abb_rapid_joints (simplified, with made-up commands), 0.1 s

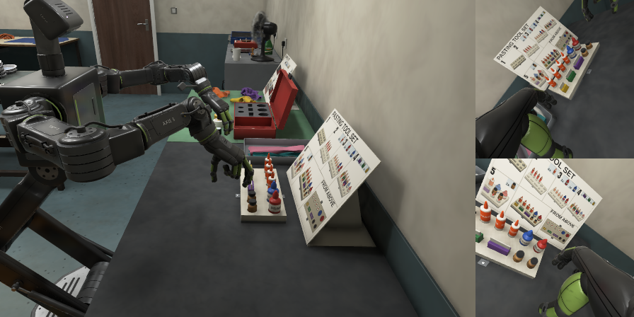R joints 97 46 -93 105 62 -78 72, 547 -193 152, -2 2 -100, 99 -16 -2, 72, tips 15 3 125, 24 91 125, 6 91 125, -10 41 66, -21 39 60. L joints 83 57 -74 112 75 -66 24, 495 185 158, 1 0 -100, -85 53 -1, 83, tips 15 2 125, 24 -96 125, 6 -96 125, -10 -40 66, -21 -39 59. Torso joints 359. Base. Camera 542 -1013 620, 3 90 -44, 100 -2 2
T_ROB_R: MoveAbsJ [96.6,46.1,-92.5,104.7,61.5,-77.5,71.6], v10, fine, tool0;
T_ROB_R: g_MoveTo 72.4;
T_ROB_R: Set_thumb [14.7,3.2,124.5];
T_ROB_R: Set_index [23.8,90.6,125.3];
T_ROB_R: Set_middle [6.3,90.5,125.3];
T_ROB_R: Set_ring [-9.9,40.7,65.6];
T_ROB_R: Set_little [-21.4,39.4,59.5];
T_ROB_L: MoveAbsJ [82.9,57.2,-74.0,112.4,74.9,-66.3,24.5], v10, fine, tool0;
T_ROB_L: g_MoveTo 83.3;
T_ROB_L: Set_thumb [14.8,2.5,124.6];
T_ROB_L: Set_index [23.9,-96.0,125.4];
T_ROB_L: Set_middle [6.5,-95.6,125.3];
T_ROB_L: Set_ring [-9.8,-40.0,65.8];
T_ROB_L: Set_little [-21.1,-39.2,59.5];
Set_torso [358.9];
Set_base [0.0,0.0,0.0];

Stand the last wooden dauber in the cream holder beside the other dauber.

T_ROB_R: MoveAbsJ [96.6,49.6,-91.3,107.0,64.1,-73.9,64.0], v150, fine, tool0;
T_ROB_R: g_MoveTo 80.0;
T_ROB_R: Set_thumb [14.7,-0.3,124.5];
T_ROB_R: Set_index [23.7,94.0,125.3];
T_ROB_R: Set_middle [6.3,94.3,125.3];
T_ROB_R: Set_ring [-9.9,40.7,65.8];
T_ROB_R: Set_little [-21.2,39.4,59.5];
T_ROB_L: MoveAbsJ [83.1,57.6,-73.9,112.7,74.4,-66.9,25.9], v40, fine, tool0;
T_ROB_L: g_MoveTo 88.1;
T_ROB_L: Set_thumb [14.8,5.2,124.6];
T_ROB_L: Set_index [23.9,-98.5,125.4];
T_ROB_L: Set_middle [6.5,-98.4,125.3];
T_ROB_L: Set_ring [-9.9,-39.9,65.8];
T_ROB_L: Set_little [-20.9,-39.2,59.5];
Set_base [-0.1,0.0,0.0];
